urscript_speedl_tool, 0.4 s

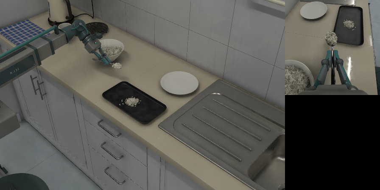R -209 1025 1515, 63 67 -38, -52 0 -85, 5. Base. Camera 1131, -1 64 77, 100 2 0

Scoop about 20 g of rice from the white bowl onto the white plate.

speedl(in_tool([0.059, 0.097, 0.150, -0.41, -0.08, 0.38]), a=5)
rq_move(255)
set_base([0.000, 0.000, 0.000])
